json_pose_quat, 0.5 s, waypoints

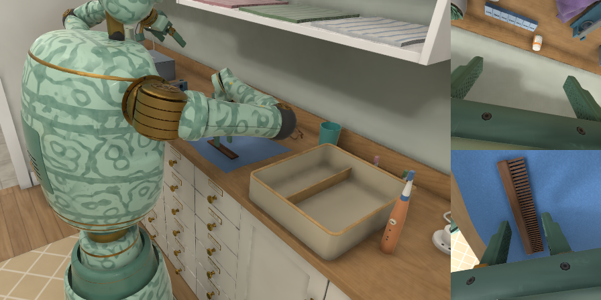R 426 3 36, 0 0 -100, 100 -1 0, 42. L 417 333 311, 70 14 -70, -21 98 0, 110. Base. Camera -200 -851 600, 52 70 -49, 81 -58 3
{"right": {"position": [0.426, 0.003, 0.036], "rotation": [0.001, 0.709, 0.705, 0.002], "gripper": 0.042}, "left": {"position": [0.417, 0.333, 0.311], "rotation": [0.387, -0.097, 0.916, 0.038], "gripper": 0.110}, "base": [0.000, 0.000, 0.000]}

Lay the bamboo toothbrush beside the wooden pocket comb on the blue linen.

{"right": {"position": [0.432, -0.014, 0.066], "rotation": [0.000, 0.660, 0.751, 0.002]}, "left": {"position": [0.415, 0.332, 0.312]}}
